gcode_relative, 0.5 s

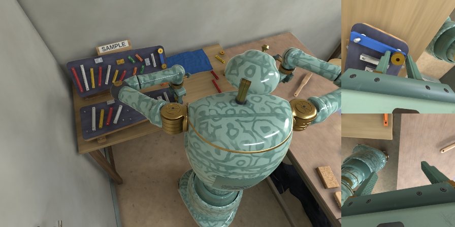R 389 -311 175, 1 1 -100, 56 -83 0, 110. L 384 225 96, 0 -1 -100, -88 -48 0, 39. Base. Camera -383 218 1120, 54 4 -84, 0 -100 -5

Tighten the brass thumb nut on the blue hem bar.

T2 G91 G1 X-0.1 Y-0.6 Z0.0 A0.4 B0.1 C58.6 S39.3
